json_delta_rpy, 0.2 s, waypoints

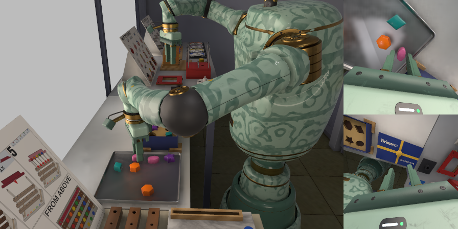R 380 -281 1072, 0 0 -100, 50 -87 0, 36. L 468 161 886, 1 0 -100, 39 -92 0, 31. Base. Camera 332 873 1367, 4 -90 -43, -100 -3 -1

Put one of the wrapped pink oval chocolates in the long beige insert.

{"right": {"position": {"x": -0.7, "y": 0.5, "z": 0.6}}, "left": {"position": {"x": 0.0, "y": 0.0, "z": 15.0}, "rotation": {"roll": 0.0, "pitch": -0.1, "yaw": -0.5}, "grip": 0.18}, "base": {"forward": -0.1, "left": 0.0, "turn_left": 0.0}}
